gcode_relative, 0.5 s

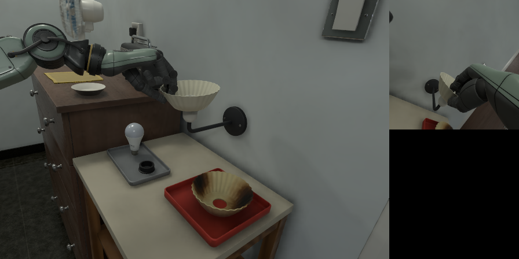R 681 69 254, 62 -10 -77, 78 -5 63, 2, tips 19 44 149, 31 67 150, 7 64 149, -13 52 68. Camera 474 -481 421, 44 80 -40, 89 -44 9

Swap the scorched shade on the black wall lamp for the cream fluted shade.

G91 G1 X0.1 Y-0.1 Z0.0 A0.0 B0.0 C0.0 S22.6
M100 (thumb) 0.1 -10.6 -0.1
M100 (index) 0.1 11.7 0.3
M100 (middle) 0.1 15.1 0.5
M100 (ring) 0.0 -1.1 6.0
